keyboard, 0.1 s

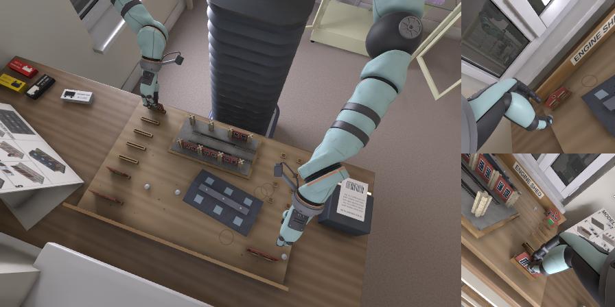R -223 696 479, -2 100 -7, -32 -7 -94, 0, tips 13 31 105, 18 44 106, 4 44 106. L 149 610 63, 0 100 0, 33 0 94, 20, tips 13 -17 104, 13 -62 106, 6 -36 62. Base. Camera 758, 4 92 40, 100 -4 0

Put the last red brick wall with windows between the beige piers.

R> r3 s1 x1 thumb 0 3 -2 index 0 -3 -1 middle 0 -1 0
